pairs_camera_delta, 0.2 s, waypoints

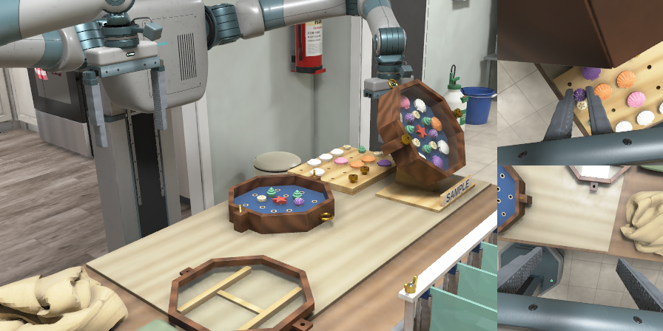R -225 -65 1085, 5 94 34, -69 28 -66, 128. L 379 -77 1531, 6 94 34, -91 19 -37, 21. Base. Camera 566, -5 -94 -34

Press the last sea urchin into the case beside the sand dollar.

R: position x=+0 y=+0 z=+0 rotation rx=+0.1 ry=+0.0 rz=+0.0 | L: position x=-63 y=-5 z=-22 rotation rx=+0.3 ry=+0.0 rz=+0.2 grip=-10 | base forward=+0 left=+0 turn_left=+0.0
